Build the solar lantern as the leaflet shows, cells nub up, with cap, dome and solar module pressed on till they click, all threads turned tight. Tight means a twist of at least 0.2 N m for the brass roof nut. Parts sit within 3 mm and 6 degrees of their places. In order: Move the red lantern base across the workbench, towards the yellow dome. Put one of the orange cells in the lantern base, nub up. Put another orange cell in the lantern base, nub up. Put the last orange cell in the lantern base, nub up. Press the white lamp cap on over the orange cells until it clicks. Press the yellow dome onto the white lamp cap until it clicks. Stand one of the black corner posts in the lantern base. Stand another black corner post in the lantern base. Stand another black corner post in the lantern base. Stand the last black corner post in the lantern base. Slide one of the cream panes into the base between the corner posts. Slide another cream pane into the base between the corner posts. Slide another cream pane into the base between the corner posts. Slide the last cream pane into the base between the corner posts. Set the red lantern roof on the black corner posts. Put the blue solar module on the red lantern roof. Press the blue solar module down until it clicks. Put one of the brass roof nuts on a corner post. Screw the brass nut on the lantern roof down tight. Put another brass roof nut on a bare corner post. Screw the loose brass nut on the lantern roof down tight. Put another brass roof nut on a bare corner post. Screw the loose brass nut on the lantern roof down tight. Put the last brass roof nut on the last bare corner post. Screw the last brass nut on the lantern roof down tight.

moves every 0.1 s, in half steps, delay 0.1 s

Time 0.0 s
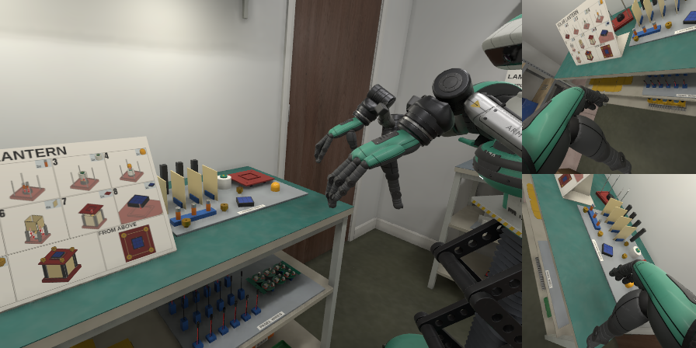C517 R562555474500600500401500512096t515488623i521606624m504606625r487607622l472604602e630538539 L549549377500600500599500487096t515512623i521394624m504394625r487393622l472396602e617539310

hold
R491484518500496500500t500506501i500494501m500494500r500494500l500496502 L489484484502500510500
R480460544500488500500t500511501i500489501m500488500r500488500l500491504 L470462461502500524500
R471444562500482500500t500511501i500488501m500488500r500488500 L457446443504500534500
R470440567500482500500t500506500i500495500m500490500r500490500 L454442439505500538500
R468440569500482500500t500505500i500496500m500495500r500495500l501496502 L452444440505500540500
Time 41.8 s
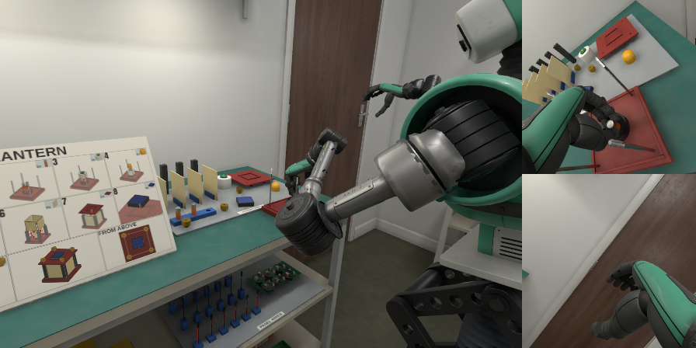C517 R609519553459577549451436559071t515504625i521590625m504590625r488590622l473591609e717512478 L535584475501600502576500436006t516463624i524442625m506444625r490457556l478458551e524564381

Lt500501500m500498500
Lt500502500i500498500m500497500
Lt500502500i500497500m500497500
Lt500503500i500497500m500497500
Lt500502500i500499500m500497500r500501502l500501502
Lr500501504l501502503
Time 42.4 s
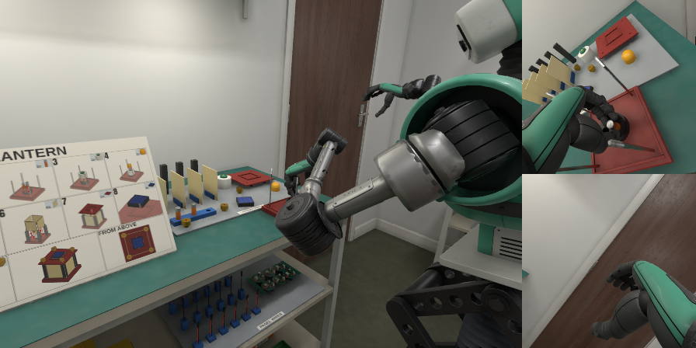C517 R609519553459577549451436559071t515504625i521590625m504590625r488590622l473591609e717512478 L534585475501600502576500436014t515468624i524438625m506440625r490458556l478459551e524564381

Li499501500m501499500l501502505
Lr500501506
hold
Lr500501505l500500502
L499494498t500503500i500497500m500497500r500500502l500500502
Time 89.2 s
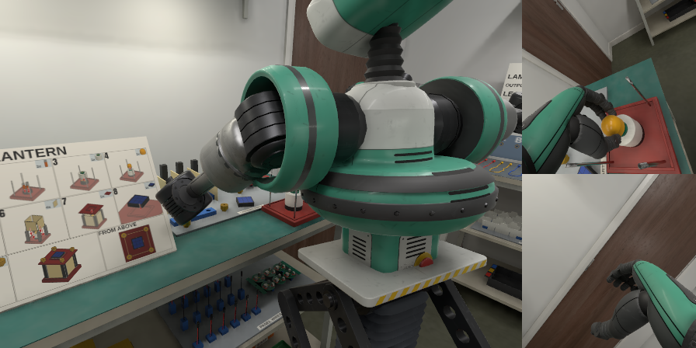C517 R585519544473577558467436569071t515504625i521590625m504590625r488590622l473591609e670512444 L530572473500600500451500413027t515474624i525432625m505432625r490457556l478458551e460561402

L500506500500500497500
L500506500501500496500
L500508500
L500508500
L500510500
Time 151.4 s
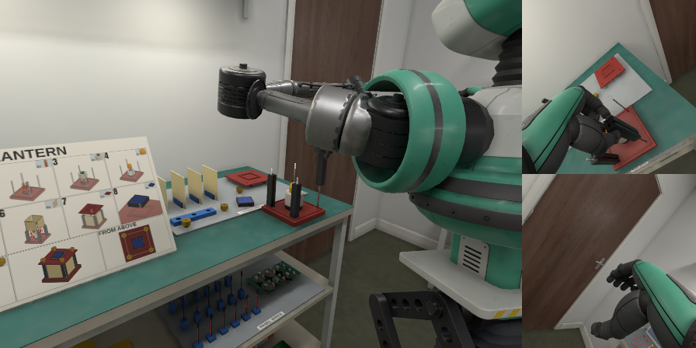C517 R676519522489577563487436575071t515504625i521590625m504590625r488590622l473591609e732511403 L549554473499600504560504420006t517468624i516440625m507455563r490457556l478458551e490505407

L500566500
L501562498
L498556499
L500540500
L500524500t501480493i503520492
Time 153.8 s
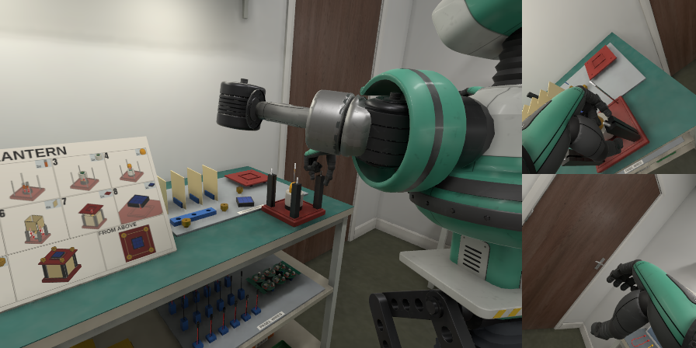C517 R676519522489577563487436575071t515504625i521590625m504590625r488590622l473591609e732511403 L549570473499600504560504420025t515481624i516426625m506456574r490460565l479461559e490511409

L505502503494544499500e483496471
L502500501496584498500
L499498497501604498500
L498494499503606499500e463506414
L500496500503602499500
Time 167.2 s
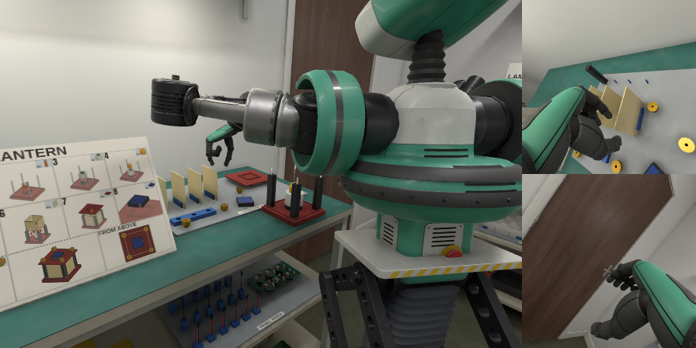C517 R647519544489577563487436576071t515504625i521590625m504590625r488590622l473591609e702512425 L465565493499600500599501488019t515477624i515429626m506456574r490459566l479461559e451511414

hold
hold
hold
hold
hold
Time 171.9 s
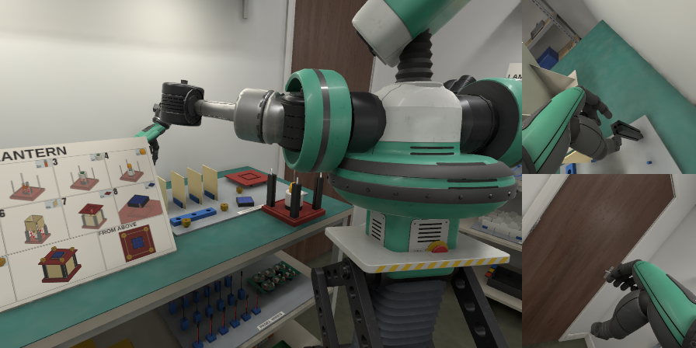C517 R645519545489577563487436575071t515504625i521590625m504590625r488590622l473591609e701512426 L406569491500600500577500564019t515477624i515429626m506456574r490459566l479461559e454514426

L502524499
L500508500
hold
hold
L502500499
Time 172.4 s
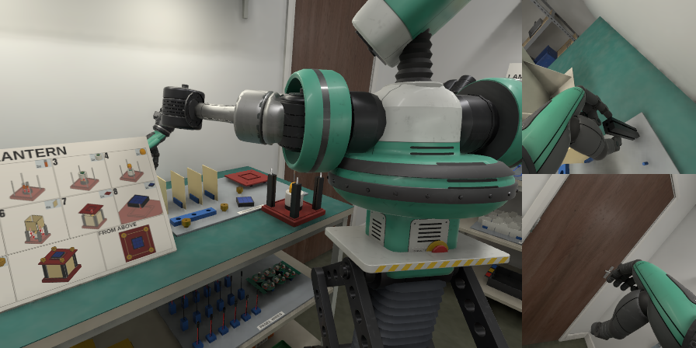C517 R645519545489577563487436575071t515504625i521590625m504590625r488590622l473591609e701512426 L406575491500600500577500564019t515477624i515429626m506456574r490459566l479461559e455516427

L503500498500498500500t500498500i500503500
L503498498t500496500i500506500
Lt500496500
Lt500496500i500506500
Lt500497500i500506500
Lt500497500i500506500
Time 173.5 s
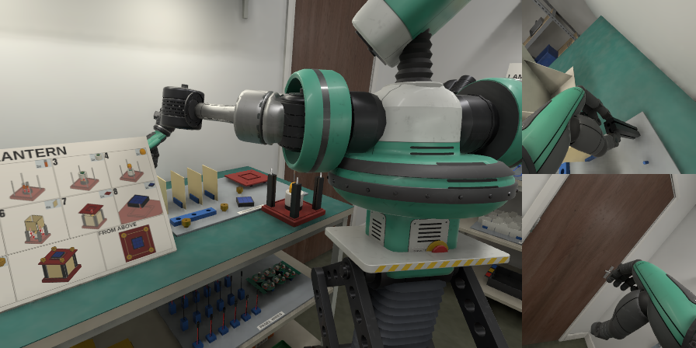C517 R645519545489577563487436575071t515504625i521590625m504590625r488590622l473591609e701512426 L406574491500600500576500565008t515471624i516441625m506456574r490459566l479461559e454516427

Lm500500497r500500497
Li503526488m500500497r500500497l501499498
Lm500500497l500500498
Lt505473490m500500497r500500497l500500498
L502492499
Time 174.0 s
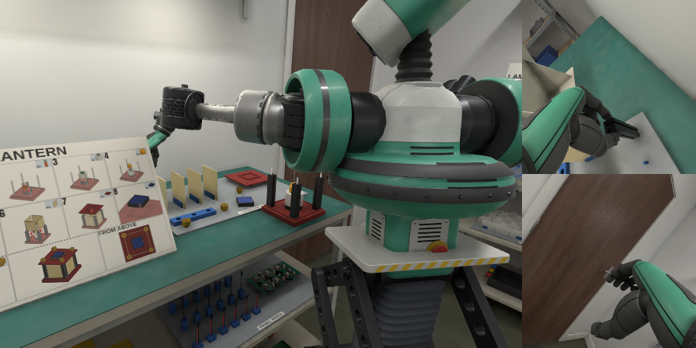C517 R645519545489577563487436575071t515504625i521590625m504590625r488590622l473591609e701512426 L406575491500600500576500565006t514469624i516441625m506456569r490460561l479460555e454516427

L506456499500504500500m500500497r500499497l500499498
L512420500500510500500e492466479
L529406501502522499500m500500497r500499498l500499498
L547414500500532500500
L556420499500538500500
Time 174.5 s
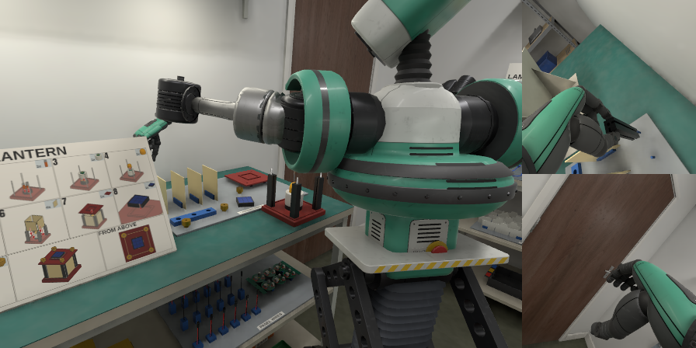C517 R645519545489577563487436576071t515504625i521590625m504590625r488590622l473591609e701512426 L409561491500600500581500558006t515469624i516441625m506456565r490459558l478459552e453511422

L556426499499538498500m500499498r500499499l500499499
L550440502499538498500
L546460502499538498500
L550478502500540500500
L557488501502538499500
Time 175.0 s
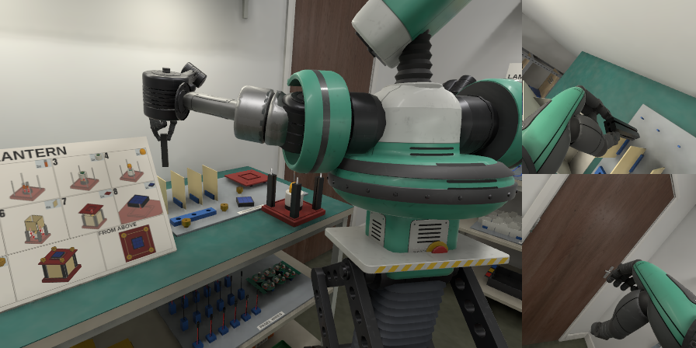C517 R645519545489577563487436575071t515504625i521590625m504590625r488590622l473591609e701512426 L423544491500600500596500527007t515469624i516441625m506455562r490458556l478458551e449507412

L558492500502538499500
L557494501499538498500
L554494500499540498500e499500475
L552494501500538500500e498500478
L554494500502538499500e498502478
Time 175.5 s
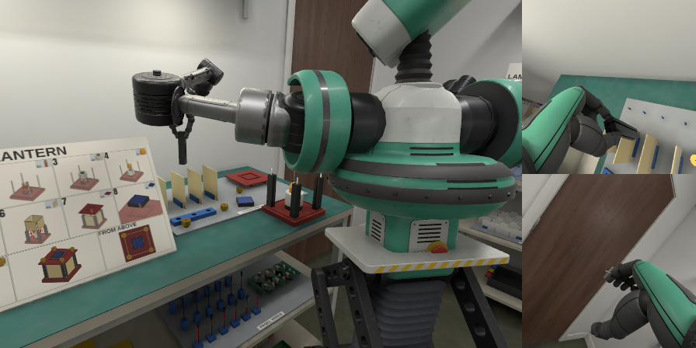C517 R645519545489577563487436575071t515504625i521590625m504590625r488590622l473591609e701512426 L439542491500600500599500488007t515469624i516441625m506455562r490458556l478458551e448509403

L554496500499538498500e497504480
L552494501500538500500
L552494501502538499500
L554494500502540499500
L554492500500540500500
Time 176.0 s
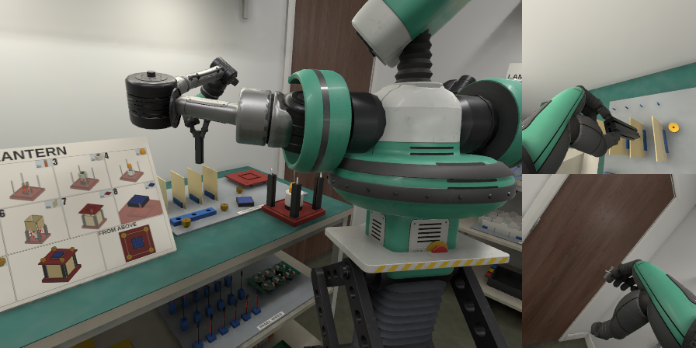C517 R645519545489577563487436575071t515504625i521590625m504590625r488590622l473591609e701512426 L453541491500600500589500455007t515469624i516441625m506455562r490458556l478458551e447510399

L554494500499538498500
L554494500501538497500
L552494501502538499500t505473489r499499499
L552494501500538500500
L554492500500538500500
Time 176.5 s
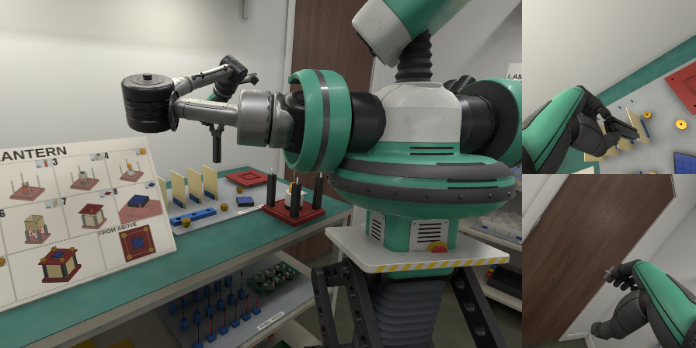C517 R645519545489577563487436575071t515504625i521590625m504590625r488590622l473591609e701512426 L466540491500600500570500429007t515469624i516441625m506455562r490458556l478458551e447511397

L554494500502538499500
L554494500502538499500
L554494500499538498500
L554494500499540498500
L552494501502540499500
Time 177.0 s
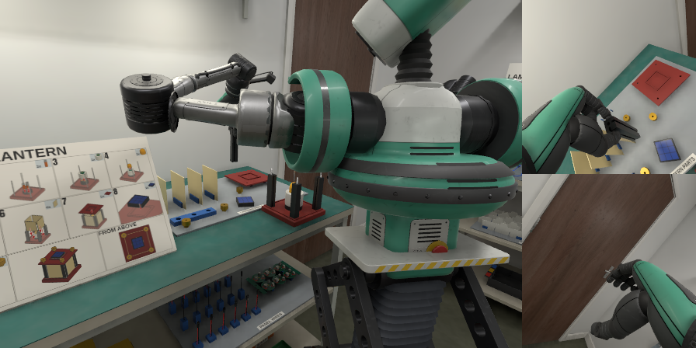C517 R645519545489577563487436575071t515504625i521590625m504590625r488590622l473591609e701512426 L481539491500600500539500408006t516469624i516441625m506455562r489457556l478458551e447510397

L552494501502538499500
L552492501502538499500
L554492500500538500500
L554494500500538500500e504490510
L554494500501538497500e504486510
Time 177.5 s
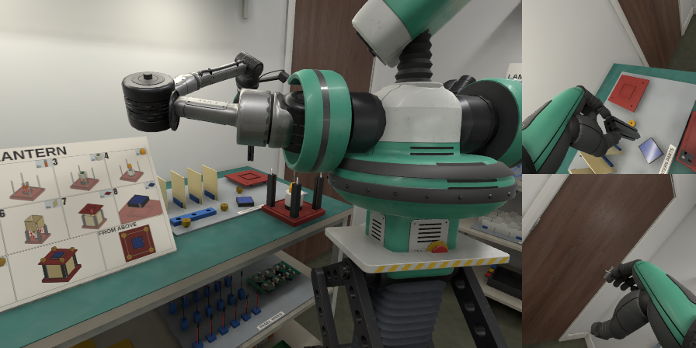C517 R645519545489577563487436575071t515504625i521590625m504590625r488590622l473591609e701512426 L496537491499600500504500400006t517469624i516441625m506455562r489457556l478458551e447509399

L552494501501538497500
L552494501500538500500
L552494501500538500500
L554494500502538499500
L554494500502538499500
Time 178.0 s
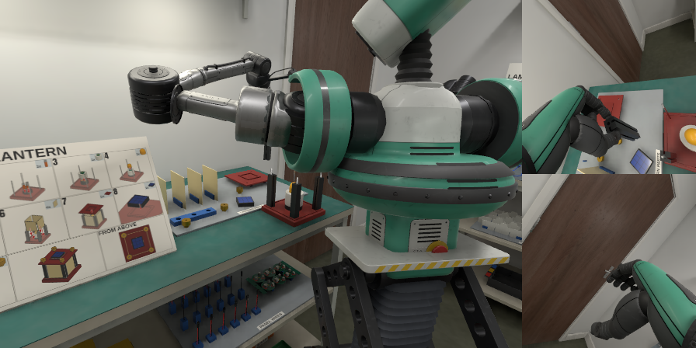C517 R645519545489577563487436575071t515504625i521590625m504590625r488590622l473591609e701512426 L508536491499600500473500404006t517469624i516441625m506455562r489457556l478458551e448507403

L557492501502540499500
L559492501499540498500
L555494502499538498500
L549496500502538499500
L547502500502536499500
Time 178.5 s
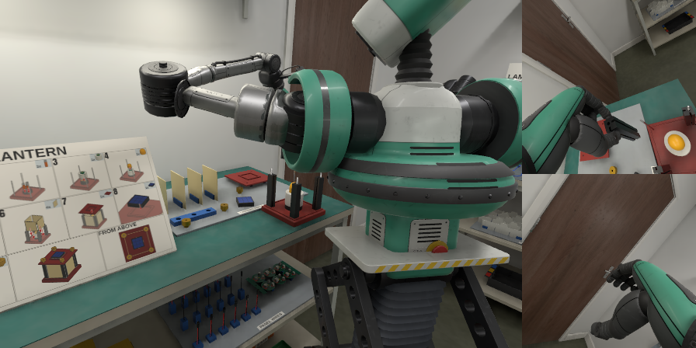C517 R645519545489577563487436575071t515504625i521590625m504590625r488590622l473591609e701512426 L524535491500600500438500422006t517469624i516441625m506455562r489457556l478458551e451504414

L544506499500532500500
L528504499500520500500
L510500501
hold
hold
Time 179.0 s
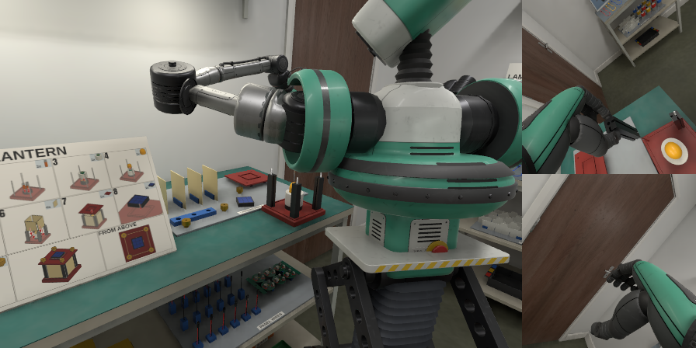C517 R645519545489577563487436575071t515504625i521590625m504590625r488590622l473591609e701512426 L532536491500600500424500435006t517469624i516441625m506455562r489457556l478458551e452504419

hold
hold
L497510507499496498500e502496499
L495518510496494498500
L495514508
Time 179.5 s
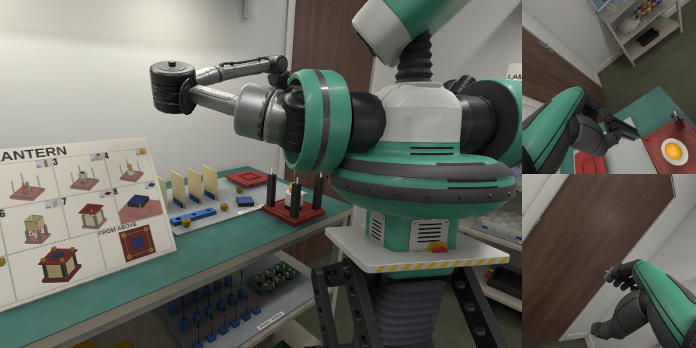C517 R645519545489577563487436575071t515504625i521590625m504590625r488590622l473591609e701512426 L531537492500600499425500434006t517469624i516441625m506455562r489457556l478458551e452503419

Lt502474490
hold
hold
hold
L500498500502498499500
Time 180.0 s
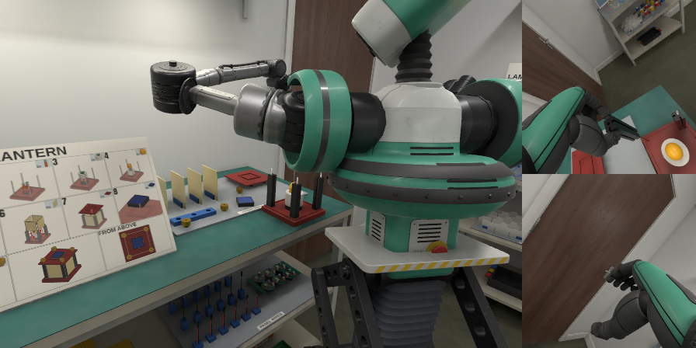C517 R645519545489577563487436575071t515504625i521590625m504590625r488590622l473591609e701512426 L531539493501600499426500433006t516469624i516441625m506455562r489457556l478458551e452504419

L500500500
L500504500
L500508500
L500508500
L500508500
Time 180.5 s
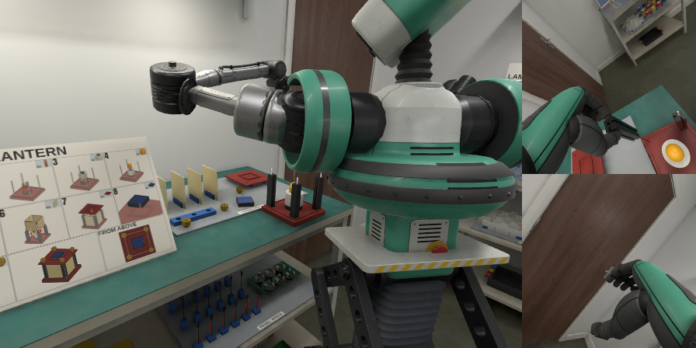C517 R645519545489577563487436575071t515504625i521590625m504590625r488590622l473591609e701512426 L531540493501600499426500432006t516469624i516441625m506455562r489457556l478458551e452504419

L500508500
L500508500
hold
hold
hold
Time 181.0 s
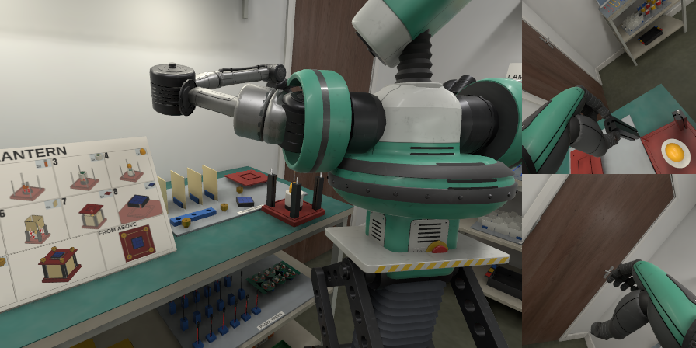C517 R645519545489577563487436575071t515504625i521590625m504590625r488590622l473591609e701512426 L531542493501600499426500432006t516469624i516441625m506455562r489457556l478458551e452505419

L499526498
L499552498497500499500
L499566498
L500566500
L501568497
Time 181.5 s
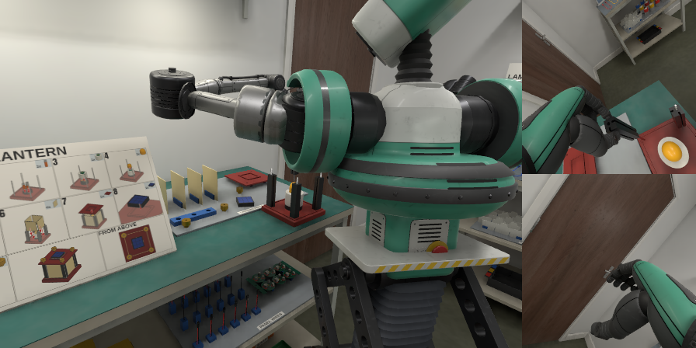C517 R645519545489577563487436575071t515504625i521590625m504590625r488590622l473591609e701512426 L531550493502600498426500432006t516469624i516441625m506455562r489457556l478458551e451508418

L501566497498500501500e498512501
L499566498e499512503
L498562497e499514503
L498540497
hold
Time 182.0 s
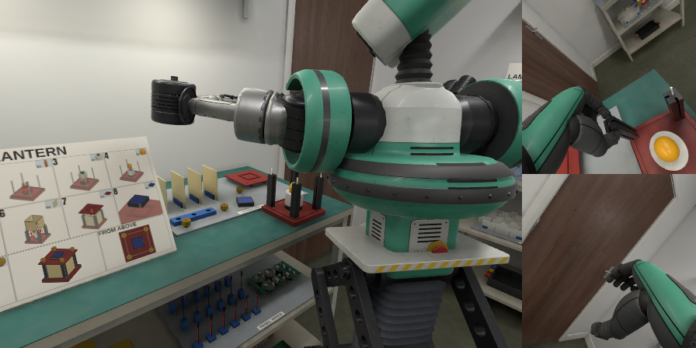C517 R645519545489577563487436576071t515504625i521590625m504590625r488590622l473591609e701512426 L531569493502600497426499433006t515468624i516440626m506455562r489457556l478458551e451512419

hold
hold
L501500497
L502504499
L502508499
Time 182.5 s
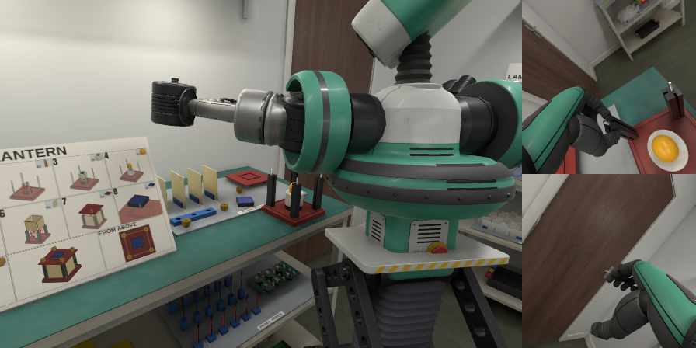C517 R645519545489577563487436575071t515504625i521590625m504590625r488590622l473591609e701512426 L531570493502600497426499432006t515468624i516440626m506455562r489457556l478458551e451513419

L502512499t505475490
L501508502501500502500
L500502504503500501500
L500498504
hold
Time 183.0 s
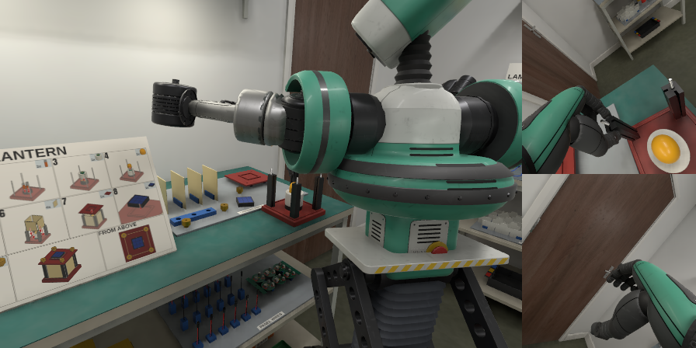C517 R645519545489577563487436575071t515504625i521590625m504590625r488590622l473591609e701512426 L531572493501600498426500432006t517469624i516440626m506455562r489457556l478458551e452513420

hold
Lt501480493i503521491
Lt500493498i501507498
Lt500501500i501499500
Li500498500
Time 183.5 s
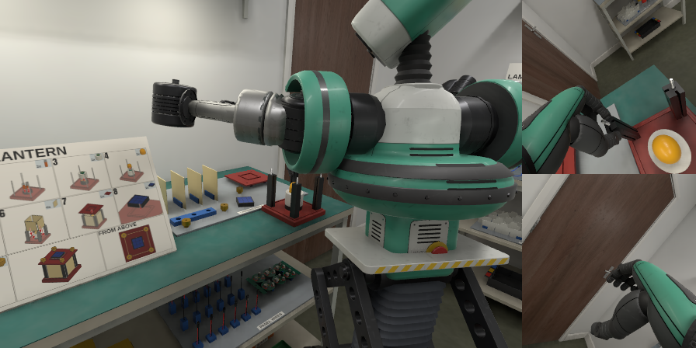C517 R645519545489577563487436575071t515504625i521590625m504590625r488590622l473591609e701512426 L531572494501600498426500433009t517471624i516440626m506455562r489457556l478458551e452513420

Lt500501500i500498500
Lt501501500i500498500
Lt500504500i500493500m500500502r500501501l500501501
Lt499506500i499493500r500501502l500500503
Lt498505500m500500505r500502506l500501504
Lt498501500m500500506r500501504l501502506
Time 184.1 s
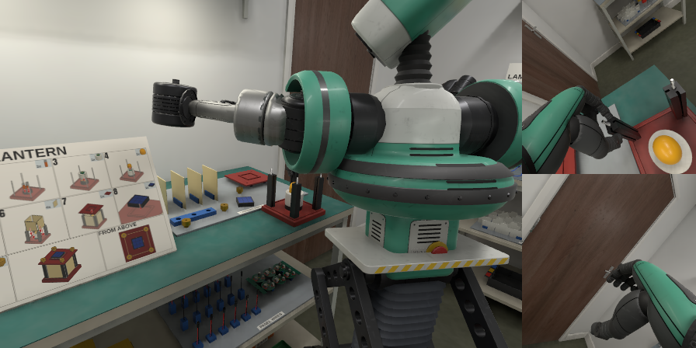C517 R645519545489577563487436575071t515504625i521590625m504590625r488590622l473591609e701512426 L531572494501600498426500432017t517475624i516433626m506455564r490458557l478459552e452513420

Lt499498500m500501505r501503504
Lt499498500m500500503r501502503l501500502
Lm500500502r500501503l501500502
Lm500500502r500500502
Lm500500502
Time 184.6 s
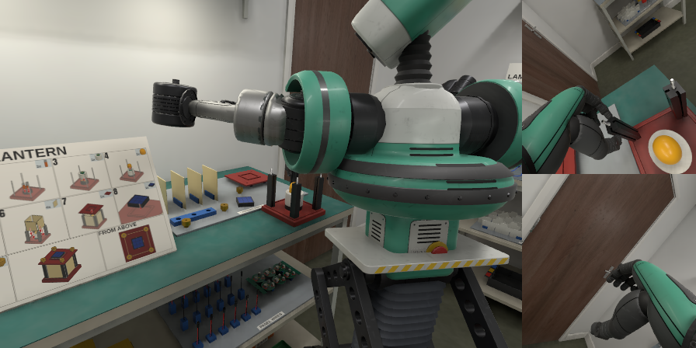C517 R645519545489577563487436575071t515504625i521590625m504590625r488590622l473591609e701512426 L531572494501600498426500432018t515476624i515431626m506456571r490461564l479460559e452513420

L502494499t500501500i500498500m500500502r500499501l500501501
L502464496m500500502r500499501
L507434489500502500500i500499500
L523438469501506502500t500501500m500500502r500499501
L541460449501510502500
